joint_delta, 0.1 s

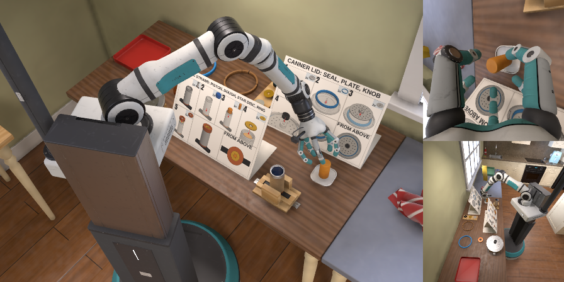R joints 53 66 83 -63 42 -13, 303 -582 108, -41 -46 -79, 86 8 -50, 82, tips 0 -48 147, 46 -15 147, 29 40 147, -29 40 147, -46 -15 146. Torso joints 861. Base. Camera -732 -573 1483, 58 23 -78, 26 -96 -9

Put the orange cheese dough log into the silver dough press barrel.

R513539470482489508480t500511500i489504500m493491500r507490500l511504500 B500500500
